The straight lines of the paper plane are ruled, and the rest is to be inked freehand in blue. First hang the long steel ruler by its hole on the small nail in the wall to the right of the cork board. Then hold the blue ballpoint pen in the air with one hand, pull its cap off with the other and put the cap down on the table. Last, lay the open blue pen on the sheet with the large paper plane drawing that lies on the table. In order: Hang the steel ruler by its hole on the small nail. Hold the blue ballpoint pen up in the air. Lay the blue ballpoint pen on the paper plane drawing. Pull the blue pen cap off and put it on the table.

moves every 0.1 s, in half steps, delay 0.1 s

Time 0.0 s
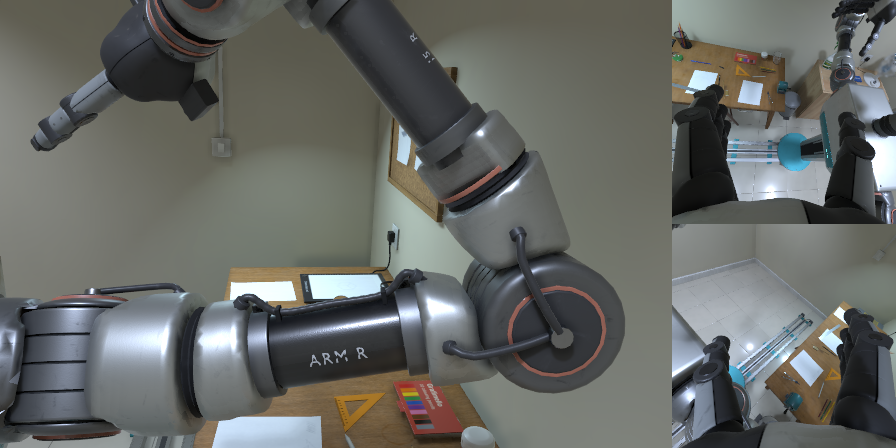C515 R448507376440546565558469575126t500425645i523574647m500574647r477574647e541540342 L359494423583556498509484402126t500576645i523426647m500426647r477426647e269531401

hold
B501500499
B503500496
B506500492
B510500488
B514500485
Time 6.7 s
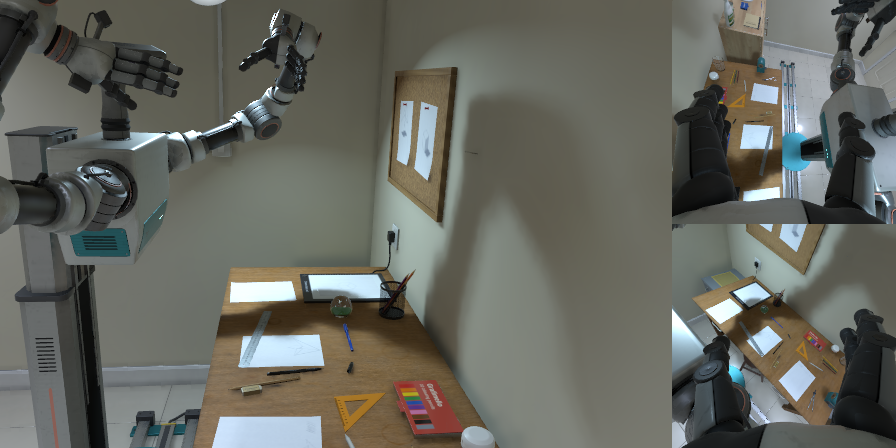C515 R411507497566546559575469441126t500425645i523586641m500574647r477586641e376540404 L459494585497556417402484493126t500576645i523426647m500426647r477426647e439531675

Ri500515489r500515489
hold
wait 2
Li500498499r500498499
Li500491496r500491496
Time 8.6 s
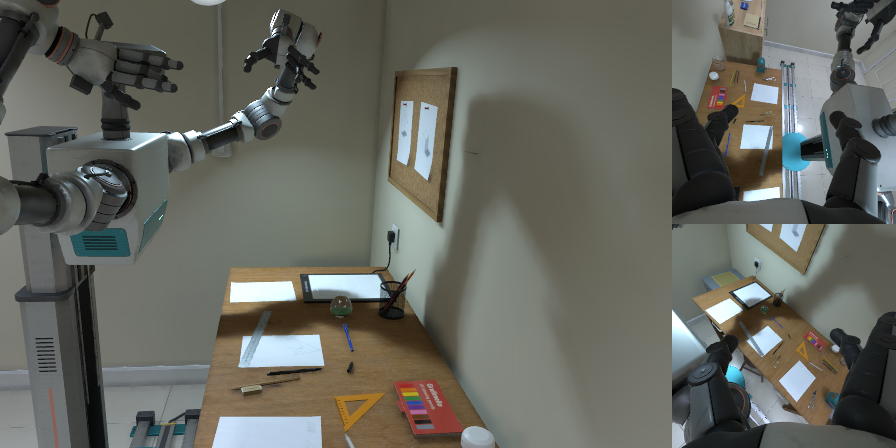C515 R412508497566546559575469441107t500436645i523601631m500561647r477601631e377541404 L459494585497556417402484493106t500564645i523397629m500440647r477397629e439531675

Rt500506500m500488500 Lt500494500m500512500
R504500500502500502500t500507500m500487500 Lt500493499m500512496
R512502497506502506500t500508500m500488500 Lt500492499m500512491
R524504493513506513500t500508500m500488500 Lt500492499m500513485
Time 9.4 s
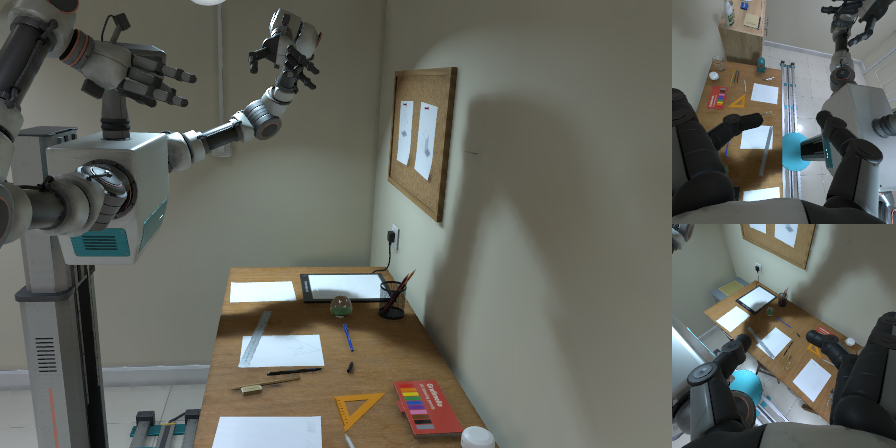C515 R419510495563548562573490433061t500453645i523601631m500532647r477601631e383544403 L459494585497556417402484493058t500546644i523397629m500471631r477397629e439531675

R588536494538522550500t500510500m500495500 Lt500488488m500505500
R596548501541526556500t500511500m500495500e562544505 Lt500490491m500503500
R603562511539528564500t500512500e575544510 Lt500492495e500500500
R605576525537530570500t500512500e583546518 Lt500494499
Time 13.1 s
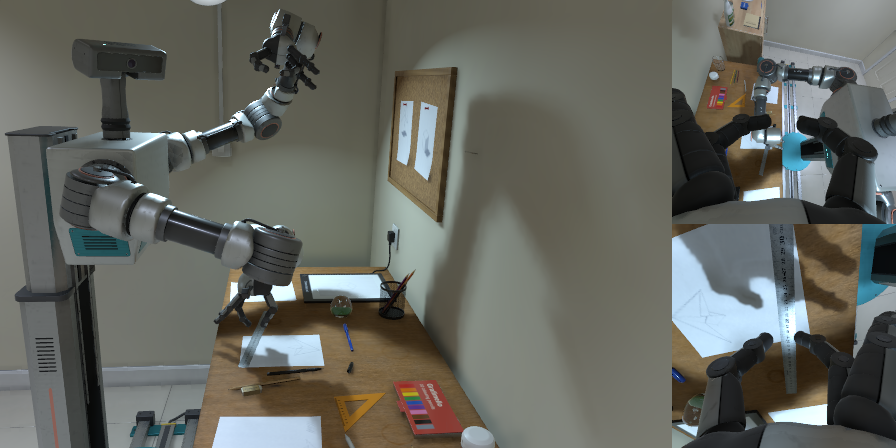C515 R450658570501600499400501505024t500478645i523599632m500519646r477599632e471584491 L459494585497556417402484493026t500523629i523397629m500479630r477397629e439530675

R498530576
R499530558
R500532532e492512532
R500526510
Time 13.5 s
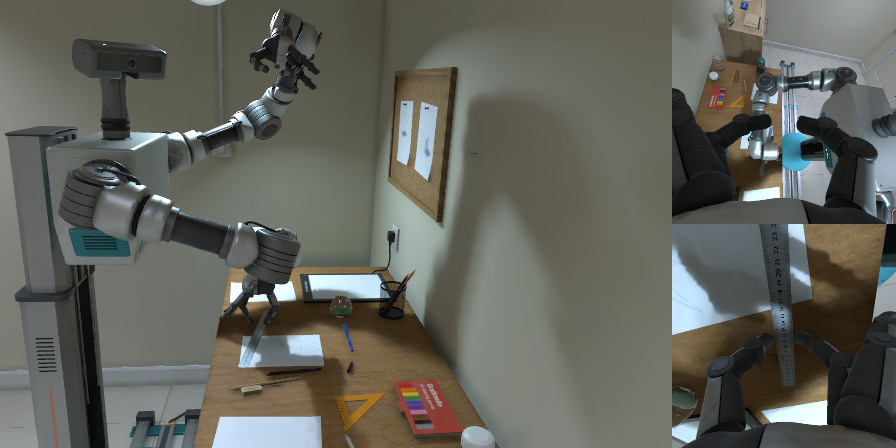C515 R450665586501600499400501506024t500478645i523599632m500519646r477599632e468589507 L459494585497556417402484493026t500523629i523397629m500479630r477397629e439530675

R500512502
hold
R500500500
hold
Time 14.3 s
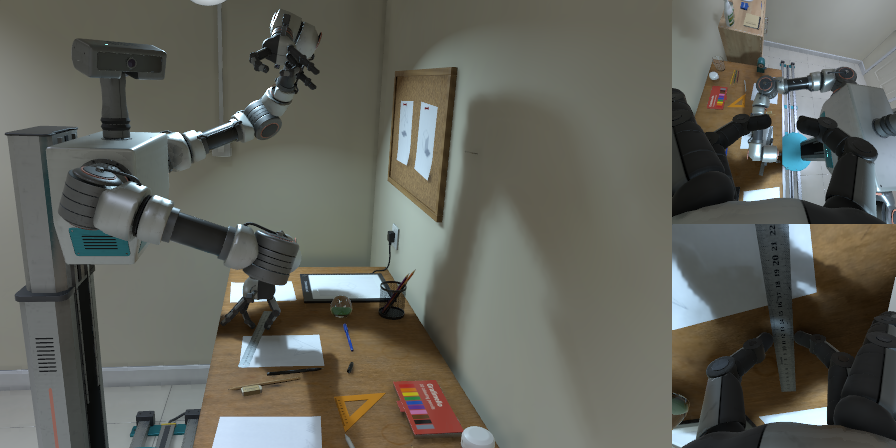C515 R450669587501600500400501506024t500478645i523599632m500519646r477599632e468590509 L459494585497556417402484493026t500523629i523397629m500479630r477397629e439530675

hold
hold
hold
hold
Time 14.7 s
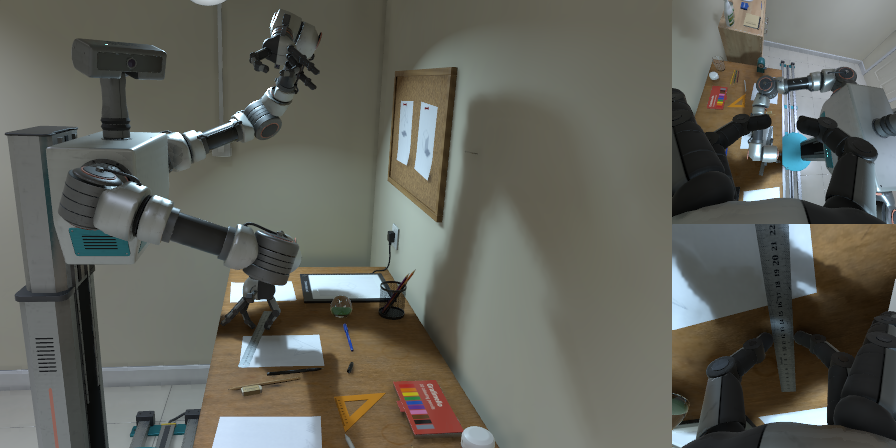C515 R450669587501600500400501506024t500478645i523599632m500520646r477599632e468590509 L459494585497556417402484493026t500523629i523397629m500479630r477397629e439530675

hold
R500502500t500501500i500503497r500503497
R500504500t500505500m500495500
hold
Rt500505500
Rt500506500m500495500r500504496
Rm500495500
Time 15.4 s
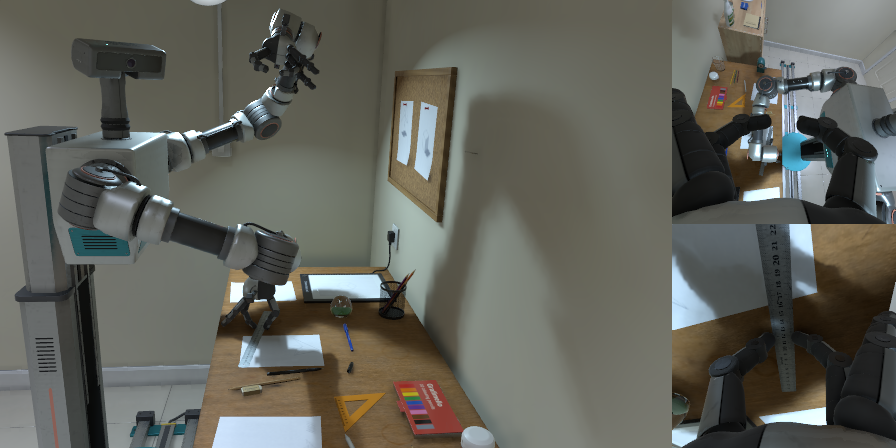C515 R450669587501600500400501506016t500481645i523598633m500515646r477598633e468590509 L459494585497556417402484493026t500523629i523397629m500479630r477397629e439530675

Rt500506499m500495500
Rt500506499m500495500
Rt500506500m500495500
Rt500502499m500497499
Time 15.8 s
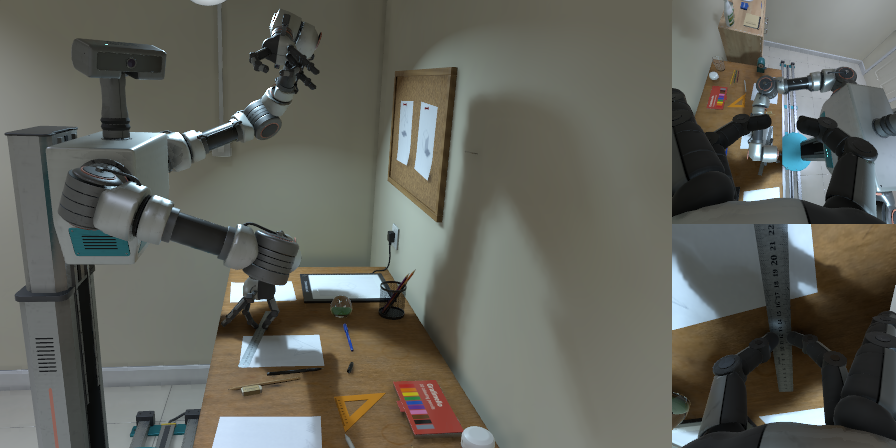C515 R450669587502600500400502506008t500485645i523598633m500511647r477598633e468590509 L459494585497556417402484493026t500523629i523397629m500479630r477397629e439530675

Rt500507497i500502498m500490495r500503498
R496506500500510500500t500511495i500499501m500483492r500499501
R492504498500520500500t500513494i500496503m500481490r500496503
R488504499500526502500i500495504r500493505
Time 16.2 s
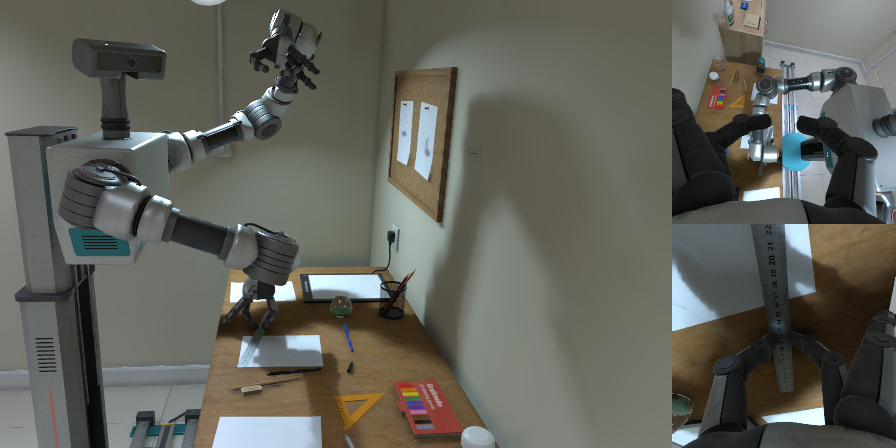C515 R450669587502600500401502511007t500485645i523597634m500510647r477599633e468591509 L459494585497556417402484493026t500523629i523397629m500479630r477397629e439530675

R486504499500530502500i500495504r500493505
R484504499500532500500i500494504r500493504
R484504501500534500500i500496502r500493504
R484504501500534500500i500497502r500493504
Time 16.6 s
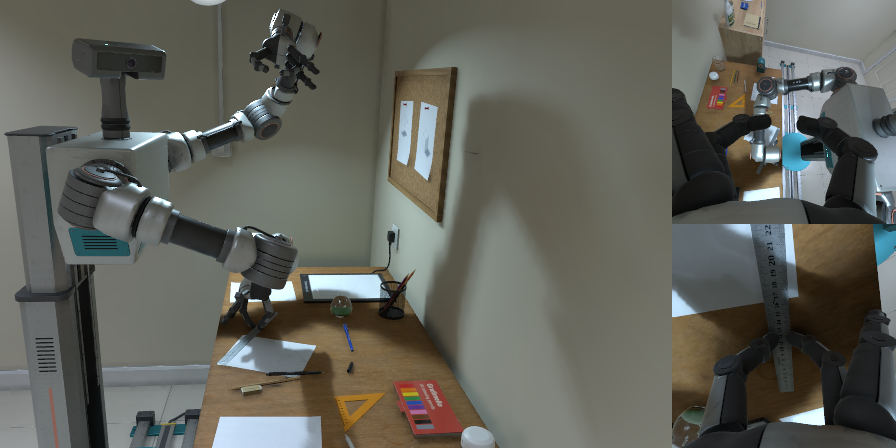C515 R447669587502600500407501536007t500485645i523589640m500510646r477588640e467593509 L459494585497556417402484493026t500523629i523397629m500479630r477397629e439530675

R484504499500534500500i500496502r500493504
R482504499500534502500i500495503r500493504
R480504499500532502500
R480504497500532500500i500496502r500496502
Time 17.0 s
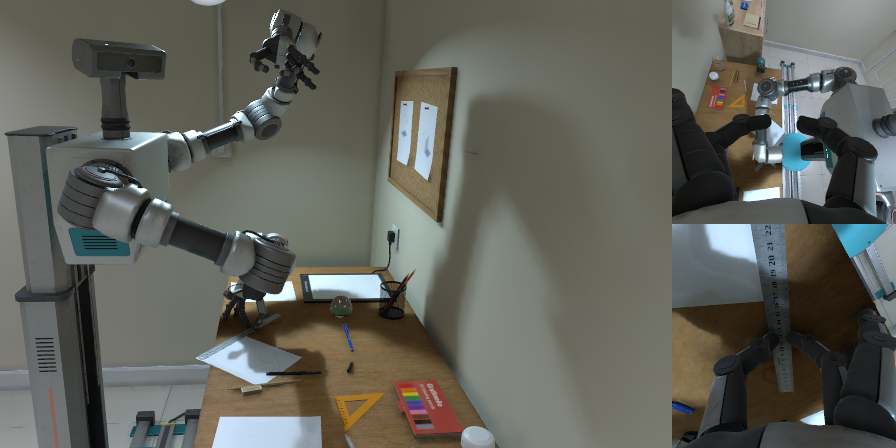C515 R444669587501600500417501556007t500485645i523585642m500510646r477581644e466595509 L459494585497556417402484493026t500523629i523397629m500479630r477397629e439530675

R482504497500532500500
R488504497500528502500
R492504496500524502500i500497501r500499500
R496504496
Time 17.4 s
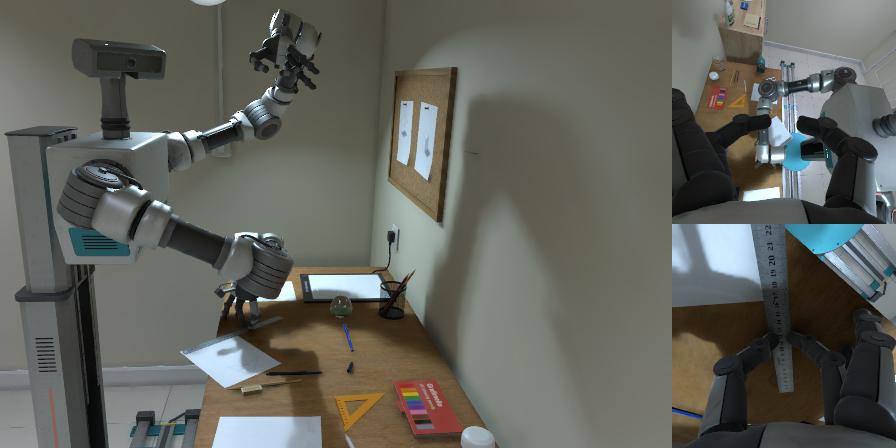C515 R441669587501600499432501574007t500486645i523581644m500510646r477578645e464598508 L459494585497556417402484493026t500523629i523397629m500479630r477397629e439530675

hold
Ri500498501
hold
R500500500
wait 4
Rt500510496i500504498m500486493r500504498
Rt500503498i500514492m500496497r500515492
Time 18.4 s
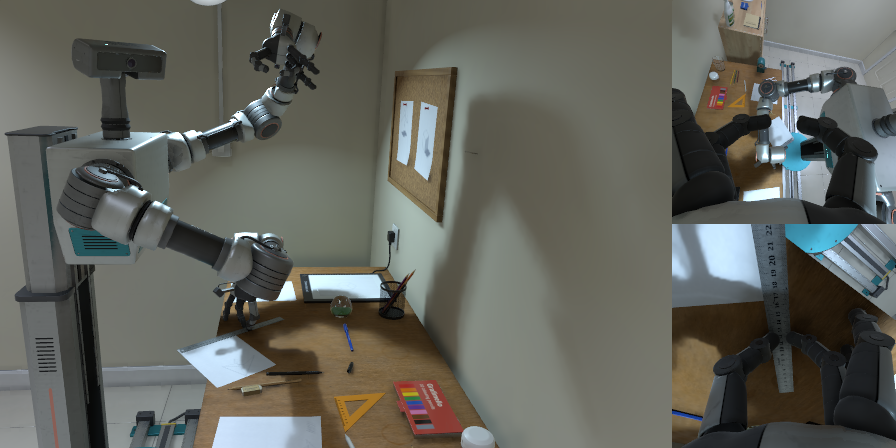C515 R441669586501600499433501575006t500486645i523578645m500510646r477578645e464598508 L459494585497556417402484493026t500523629i523397629m500479630r477397629e439530675

Rt500497500i500514492m500505500r500518489
Rt500495500i500517489m500507500r500516489
Ri500514489m500508501r500512491
Ri500510492m500504500
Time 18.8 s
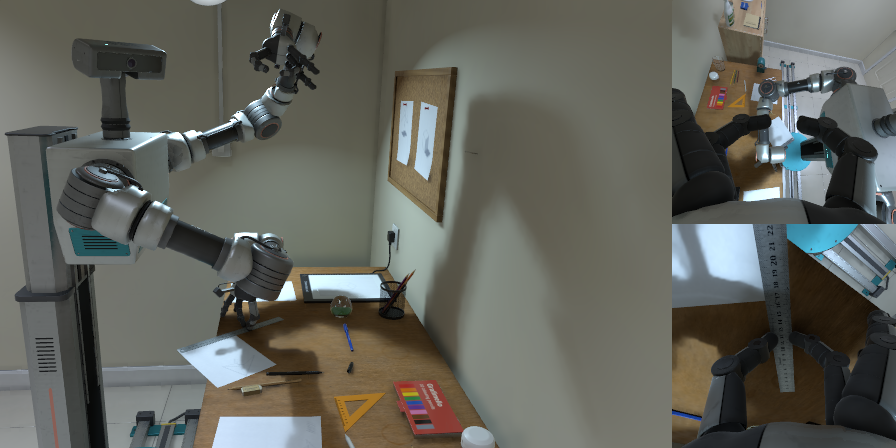C515 R441669586501600499433501575016t500482645i523598633m500516646r477598633e464598508 L459494585497556417402484493026t500523629i523397629m500479630r477397629e439530675

Rt500499500r500505496
hold
R494490494r500501499
R485476487
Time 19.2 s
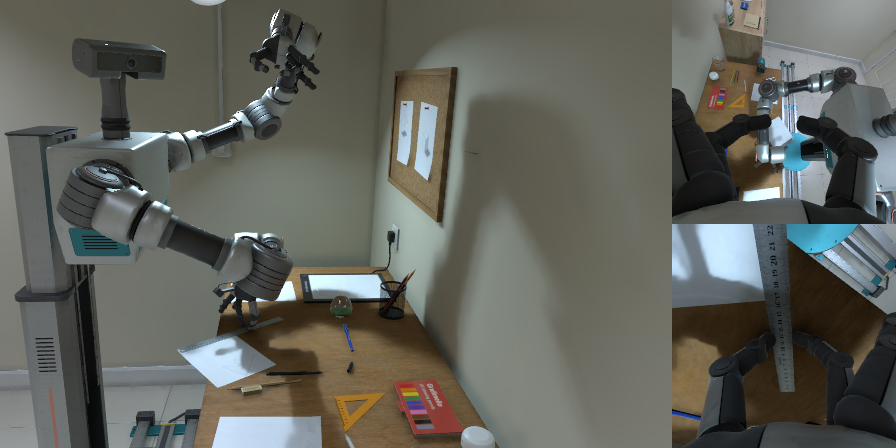C515 R440668586501600499433501575018t500481645i523603629m500517646r477603629e465598508 L459494585497556417402484493026t500523629i523397629m500479630r477397629e439530675

R469478469
R448490452
R433498439
R427500433
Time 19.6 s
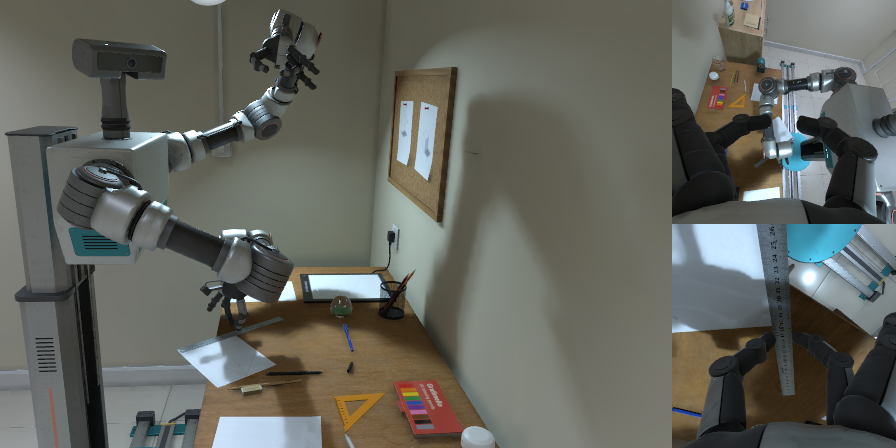C515 R432665579501600500433501575018t500481645i523603629m500517646r477603629e465598504 L459494585497556417402484493026t500523629i523397629m500479630r477397629e439530675

R427500433
R429500437500502502500
R437500447e493514480
R452500456e489520482
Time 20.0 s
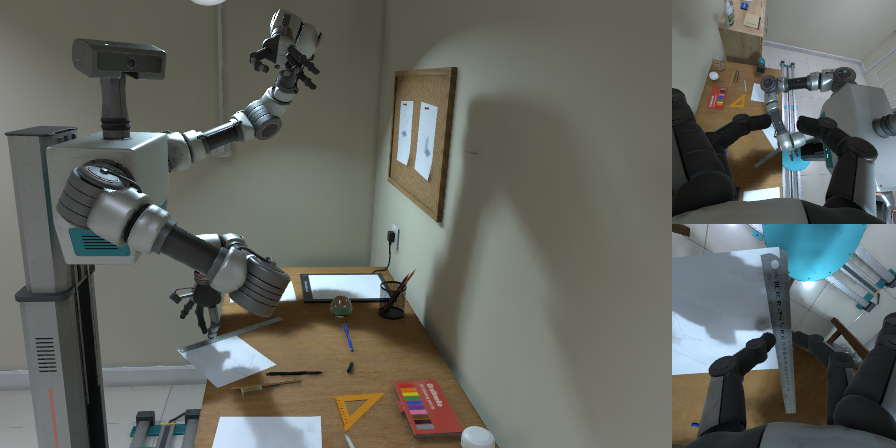C515 R416665564500600501434500575018t500481645i523603629m500517646r477603629e464602497 L459494585497556417402484493026t500523629i523397629m500479630r477397629e439530675

R473500475e489520486
R490500490
hold
hold
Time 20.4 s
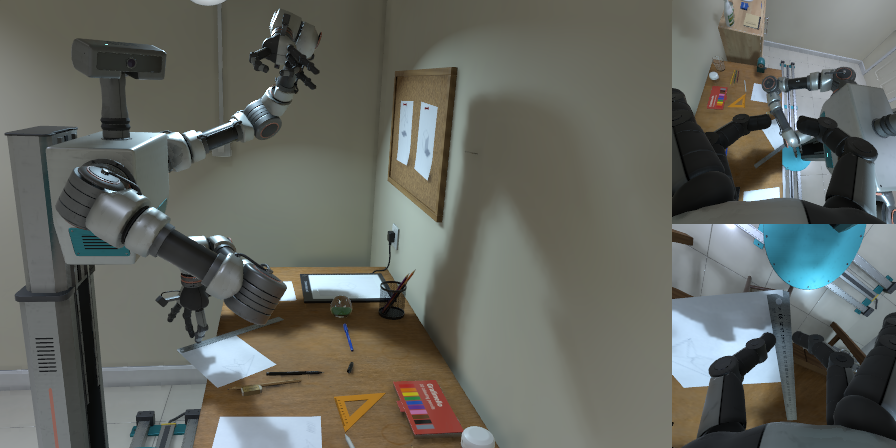C515 R411665560500600500434500575018t500481645i523603629m500517646r477603629e462605494 L459494585497556417402484493026t500523629i523397629m500479630r477397629e439530675

hold
Rt500494502m500506502
Rt500478506m500522505
Rt500462505m500542504
Rt500451499m500548499
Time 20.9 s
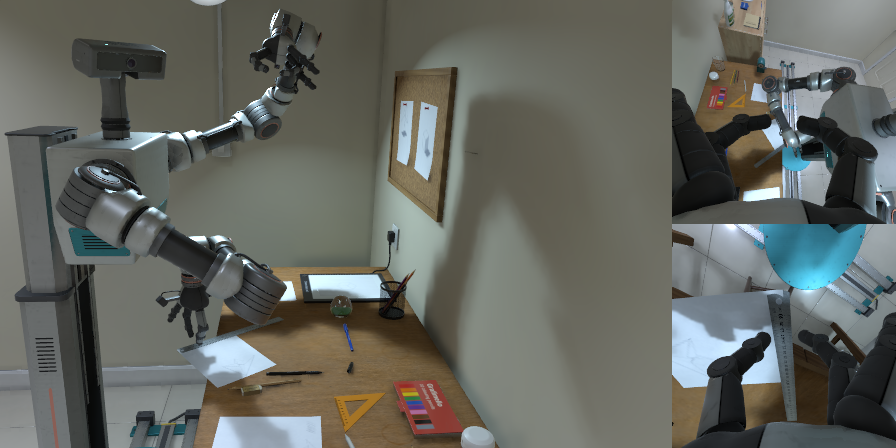C515 R411665560500600500434500575043t500470649i523603629m500531650r477603629e462605494 L459494585497556417402484493026t500523629i523397629m500479630r477397629e439530675

Rt500462495m500536495
Rt500476494
Rm500507497
Rt500494498
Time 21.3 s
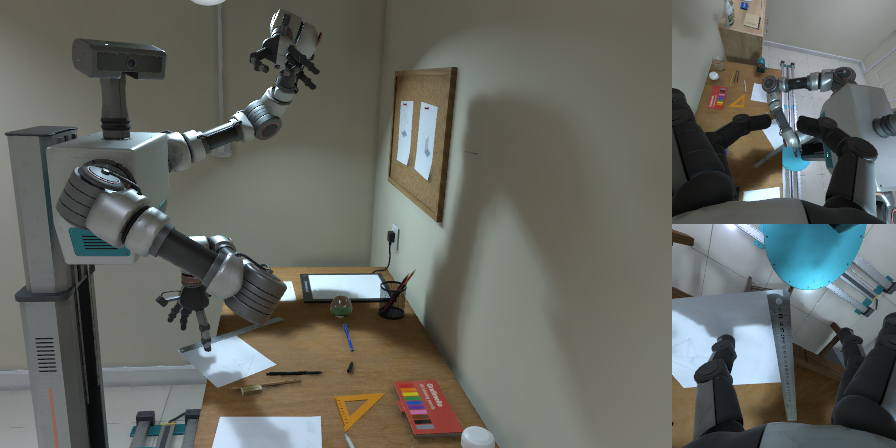C515 R411665560500600500434500575126t500428646i523603629m500573647r477603629e462605494 L459494585497556417402484493026t500523629i523397629m500479630r477397629e439530675

hold
Lt500504505m500496505
Lt500517514m500482514
Lt500537518m500463517
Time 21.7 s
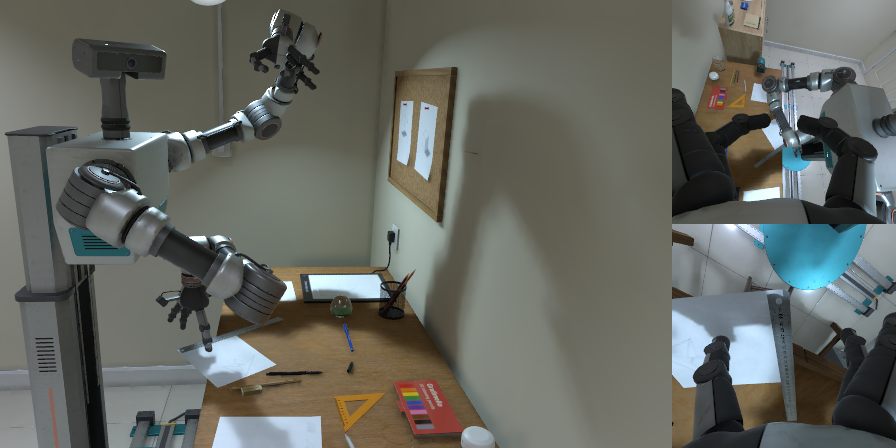C515 R411665560500600500434500575126t500424645i523603629m500574646r477603629e462605494 L459494585497556417402484493037t500528635i523397629m500473637r477397629e439530675

Lt500542512m500459511
Lt500534504m500466502
Lt500522497
Lt500511497
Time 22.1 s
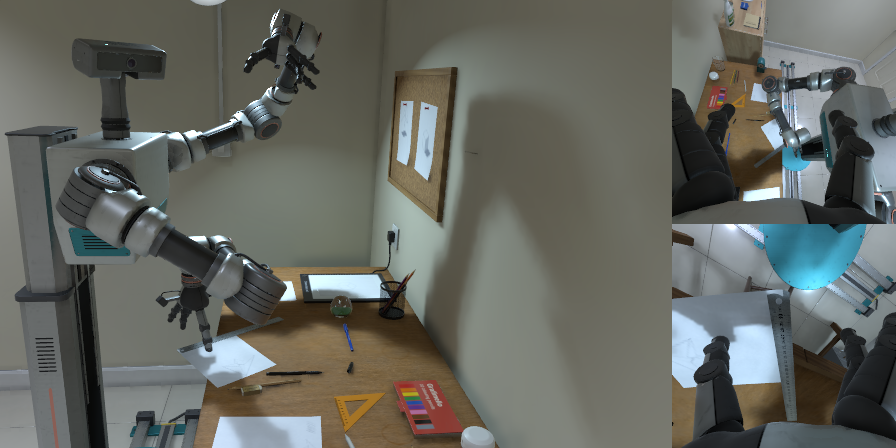C515 R411665560500600500434500575126t500424645i523603629m500574646r477603629e462605494 L459494585497556417402484493120t500568647i523397629m500431648r477397629e439530675

hold
Rt500502500m500498500 L500502500t500500499m500501499
R506500498t500508500m500492500 L506516498502494506500t500494500m500507500
R512500493502500498500t500512500m500488500 L516534493507488512500t500489500m500511500
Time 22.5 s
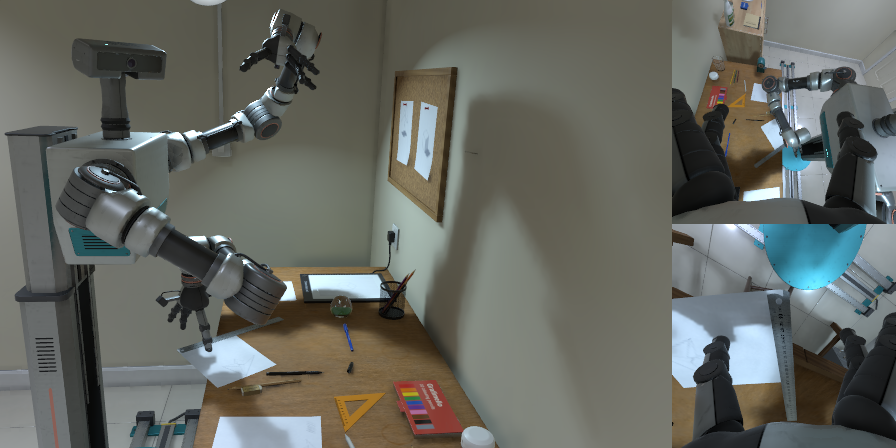C515 R411665560500600500434500575126t500425645i523603629m500572647r477603629e462605494 L459495585497556417402483492126t500573645i523397629m500428647r477397629e439531675

R516500489t500511500m500488500 L523550489511482516500t500489500m500511500
R517500487504500496500t500509500m500489500e495504470 L527562485513478519500t500491499m500511499
R519498485504500496500t500507500m500489500e488514461 L527568485513476523500t500493499m500511499
R521498483504500496500t500506499m500489500e492508460 L527570487515476523500t500494500m500511500
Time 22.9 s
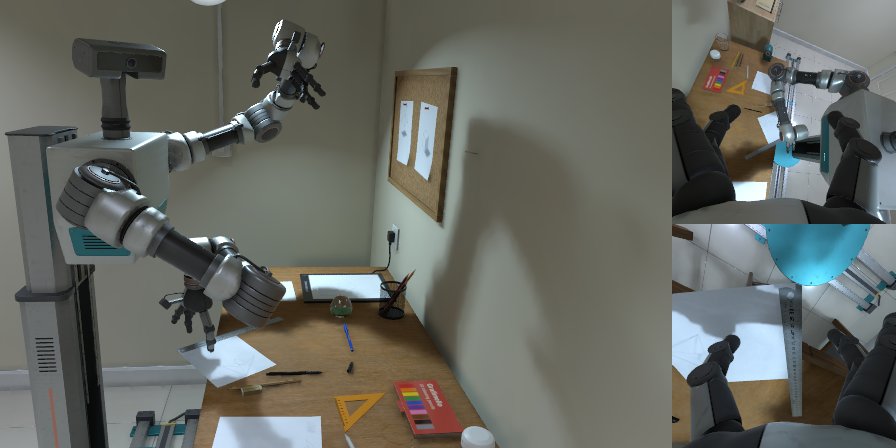C515 R415665557502600502434500575101t500438646i523603629m500557647r477603629e462605489 L464507582501562422407472477101t500561645i523397629m500443647r477397629e439533676

R525500483504500496500t500506499m500496500 L527570489515476521500t500494500m500512500
R527500481504500496500t500507499m500496500 L525572489513476521500t500493500m500513500
R529498481504500494500t500508500 L524574491513474519500t500492500m500512500
R529498481504500494500t500499500i500499501m500493500r500499501 L522574491515474519500t500491500m500512500
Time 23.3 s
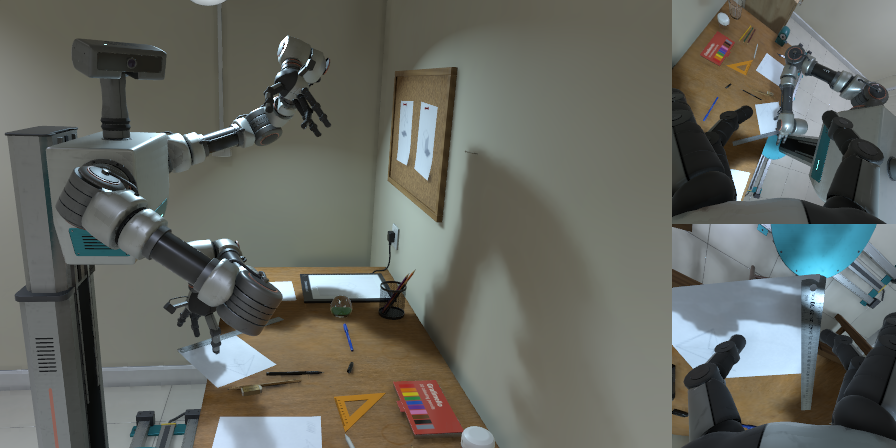C515 R421665553506600505434500575085t500447645i523603629m500549647r477603629e461603479 L471525579504571430421459454077t500553645i523397629m500459646r477397629e440537677

R529498479506500494500t500498500m500499500r500500501 L520574493515474519500t500491499m500512500
R529498479506500494500t500503500 L520576495515474519500t500491500m500512500
R529500481504500496500m500495500r500499501 L518578497515472519500t500491500m500512500e498508506
R529500481504500496500t500502500m500501500r500499500 L514580497513472519500t500491500m500510500e498504504
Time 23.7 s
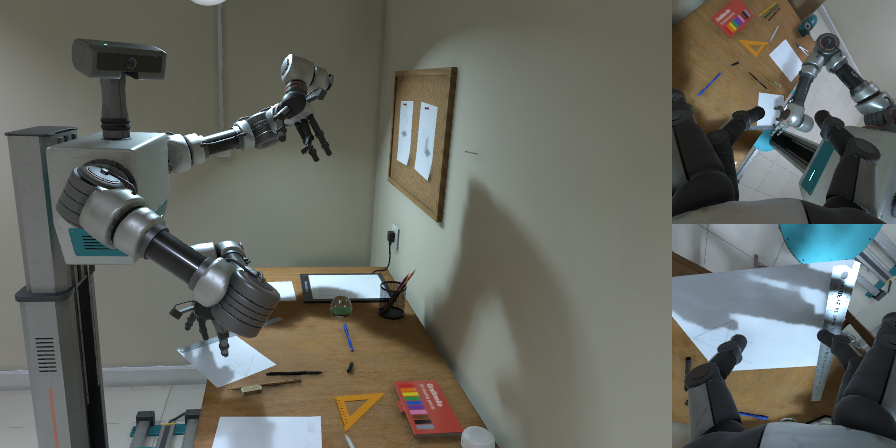C515 R427664549510599509434500575083t500447645i523602630m500547647r477602629e461601472 L475539578505578438436455438056t500545645i523397629m500471647r477397629e440539677

R529498481504500494500t500503500i500501499r500501499 L512580499513472517500t500489500m500505500e500512504
R527498479504500494500t500502500r500502498 L510582502515472517500t500488500m500504500e504514500
R525500481506500496500r500504496 L508582502515472517500t500488500m500502500e504510498
R525500483504500496500r500503497 L506584504515472515500t500488500
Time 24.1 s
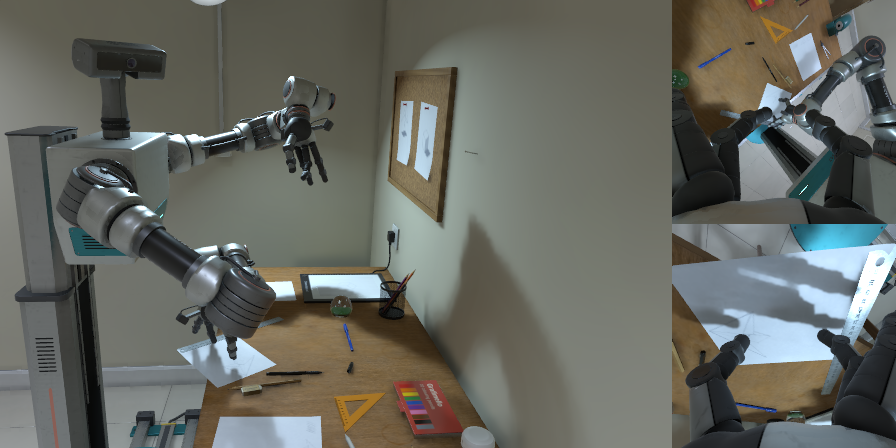C515 R433664545514598512434500575080t500450645i523603629m500547647r477600631e460597464 L477557579506585448458455422037t500533645i523397629m500479647r477397629e440541678

R523498485504500496500r500503497 L502584506515472515500t500493498i500501501m500512496r500501501
R519498485504500496500r500502498 L500584508515472515500t500498500i500501500m500501500r500501500
R517500487 L496588508515472513500t500496500i500500499m500498501r500500499
R516500489502500496500 L494588508515470513500t500486496i500502502m500516494r500502502
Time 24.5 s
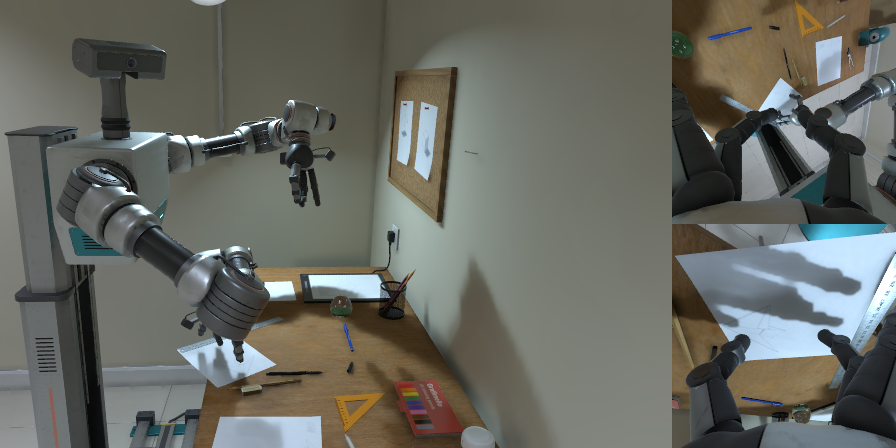C515 R438664542516598515434500575080t500450645i523603629m500548647r477600631e458594457 L478576580506591458481460410023t500525645i523399630m500484645r477399630e441545677

R514500491 L490588510515470513500t500499500i500499499m500497501r500499499
R510500494502502498500 L489590513515470511500t500500501
R506500496 L485590515515470511500m500489503
L481588517515468511500i500496497r500496497e502514500
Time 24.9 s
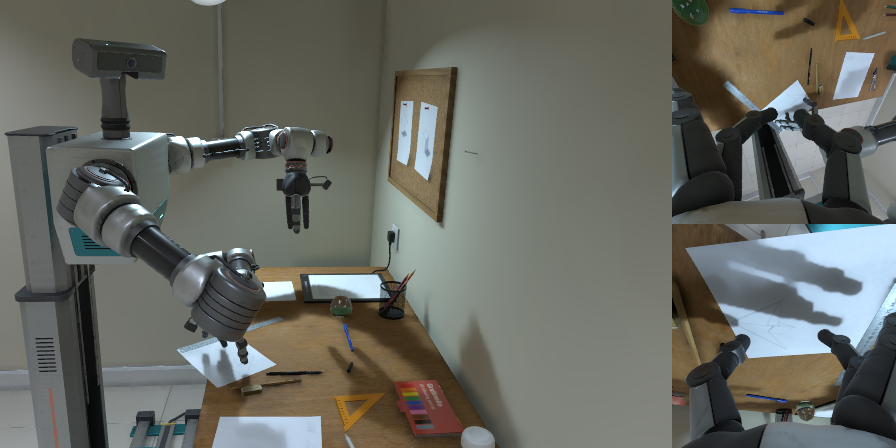C515 R441664540518597516435500576080t500450645i523603629m500548647r477600632e456593453 L475599583505596471509471405022t500521645i523401632m500482646r477401632e442551677

L477590517514468509500i500496496r500496496
L473590517514470509500
L467590520514470509500i500496497r500496497
L465590522514468507500
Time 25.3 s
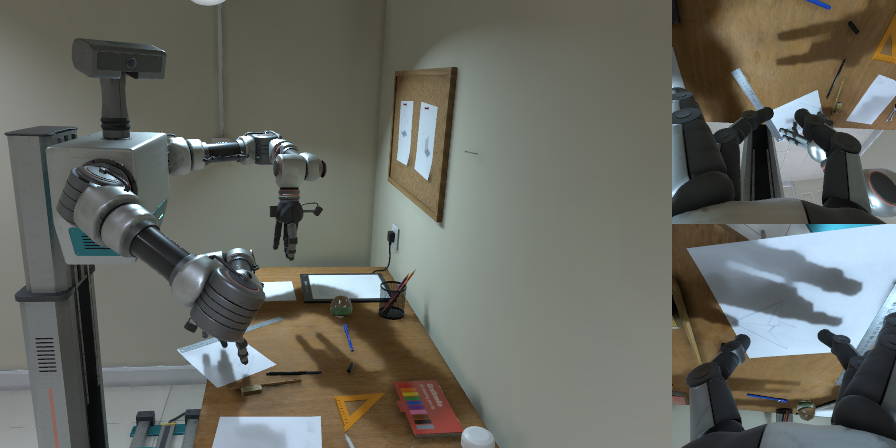C515 R441664540518597516435500576080t500450645i523603629m500548647r477600632e456593453 L469619587504598483533482407024t500522645i523400632m500480647r477400632e443555677

L461590524514468507500i500497497r500497497
L455590524514468505500i500499499r500499499
L453588524512468505500e502530494
L451586524512470505500
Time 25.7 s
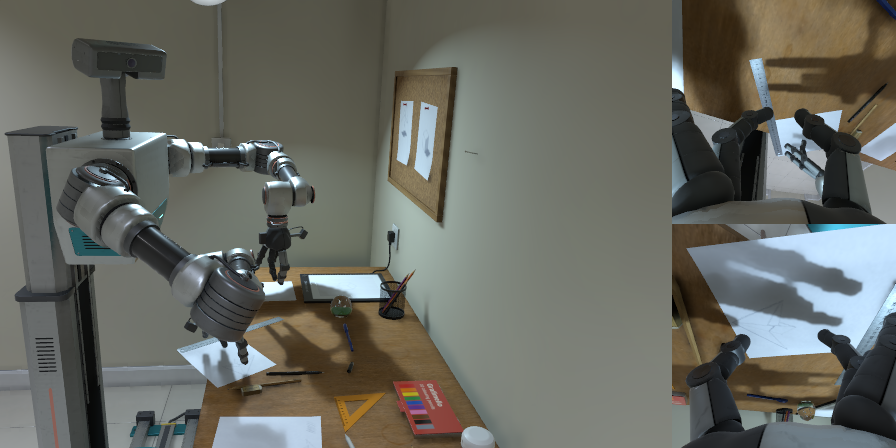C515 R441664540518597516435500576080t500450645i523603629m500548647r477600632e456593453 L461636592503600492553492415024t500522645i523397629m500480647r477397629e443561677

L459586520510476504500
L471588513506484502500
L484574507504492502500
L494554502
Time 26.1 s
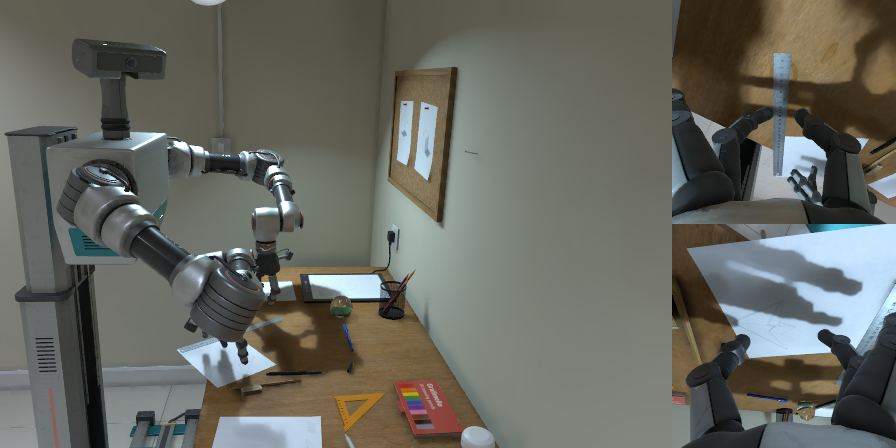C515 R441664540518597516435500576080t500450645i523603629m500548647r477600632e456593453 L453657596500600499566499425024t500522645i523397629m500480647r477397629e443572675

L500532500
L500516500
hold
hold
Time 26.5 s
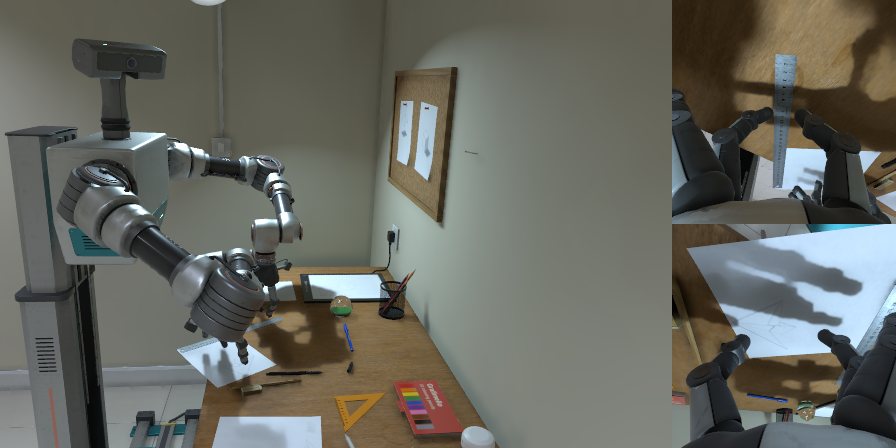C515 R441664540518597516435500576080t500450645i523603629m500548647r477600632e456593453 L453661596500600499566499425024t500522645i523397629m500480647r477397629e443575674

hold
R500508500 L500512502
R500518500e500502502 L500526504
R500520500 L498530504
R500516500 L498526502
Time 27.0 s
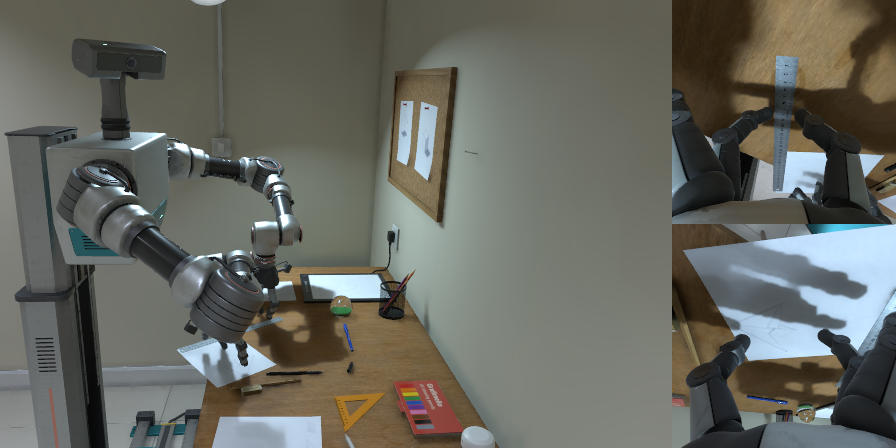C515 R441666540518597516435500576080t500450645i523603629m500548647r477600632e456593453 L453665597500600499566499425024t500522645i523397629m500480647r477397629e442577674

L500514502
R500502500 L500504500
hold
hold
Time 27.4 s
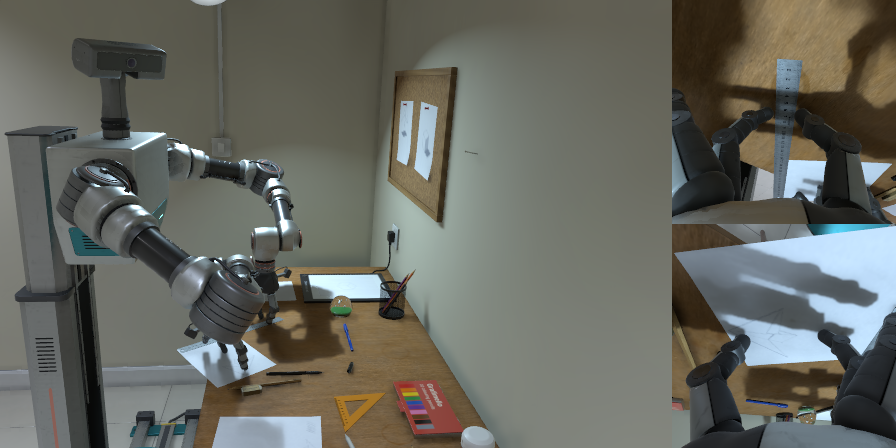C515 R440668540518597516435500576080t500450645i523603629m500548647r477600632e456594453 L453668597500600499566499425024t500522645i523397629m500480647r477397629e442578674

hold
L500504500
L500508500
L500508500
L500508500
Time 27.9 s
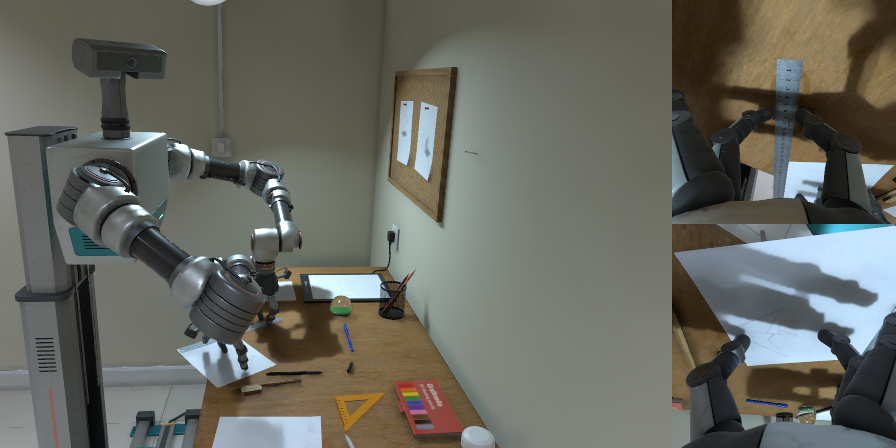C515 R440668540518597516435500576080t500450645i523603629m500548647r477600632e456594453 L453669597500600499566499425024t500522645i523397629m500480647r477397629e442579674

L500510500
L500500500
hold
hold
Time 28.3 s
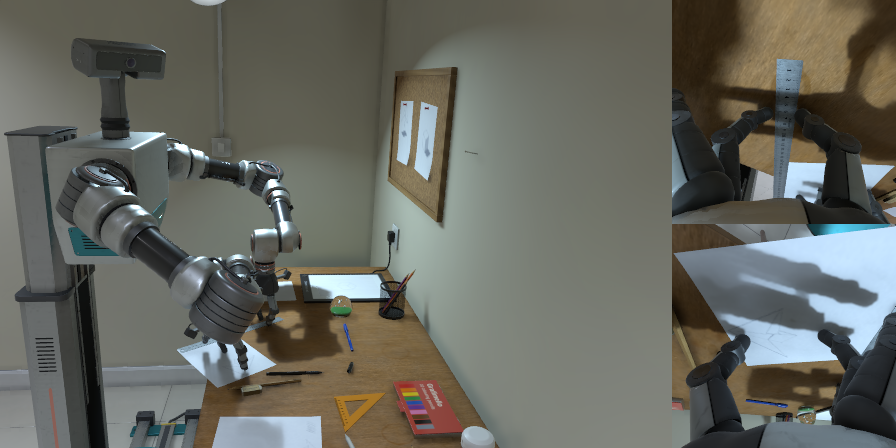C515 R440668540518597516435500576080t500450645i523603629m500548647r477600632e456594453 L453669597501600499566499425024t500522645i523397629m500480646r477397629e442579674

hold
hold
hold
R500504500 L500502500t500496500m500503500
